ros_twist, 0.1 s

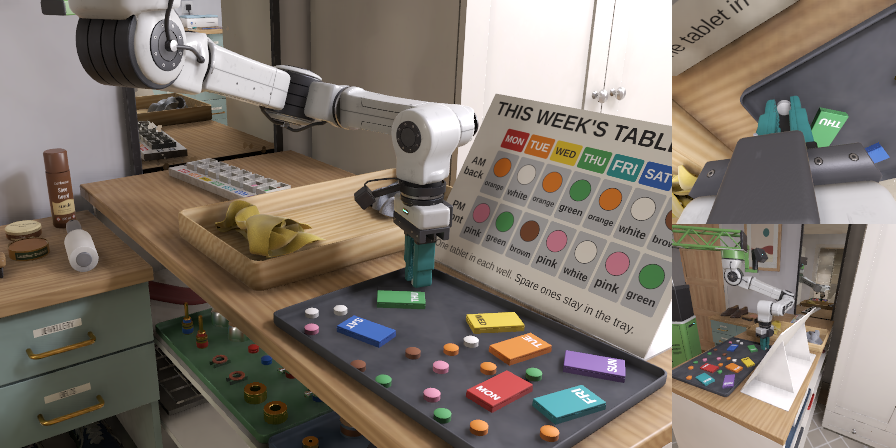R 556 -323 20, 0 0 -100, -65 -76 0, 17. Base. Camera -364 -707 464, 81 47 -34, 50 -87 0

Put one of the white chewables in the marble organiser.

twist: {linear: {x: 0.004, y: -0.003, z: 0.130}, angular: {x: 0.00, y: 0.00, z: 0.00}}
gripper: {position: 0.000}
cmd_vel: {linear: {x: 0.000, y: 0.000}, angular: {z: 0.00}}
